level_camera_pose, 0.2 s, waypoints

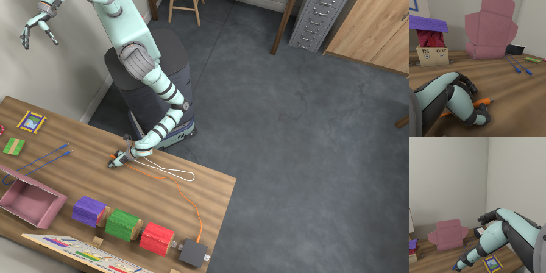R -614 768 695, 17 63 -76, -88 -26 -41, 81, tips 13 -10 103, 18 89 104, 3 90 105. L -445 1202 387, -67 64 37, 49 0 87, 17, tips 14 -19 90, 14 -59 91, 5 -36 63. Base. Camera 1210, 0 92 38, 100 0 0
R347692424517563424412474459081t500500500i500500500m500500500 L389800347433564537549500587017t500500500i500500500m500500500 B500500500

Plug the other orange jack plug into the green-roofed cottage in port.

L388803348433564537549500587017t500501500m501500500
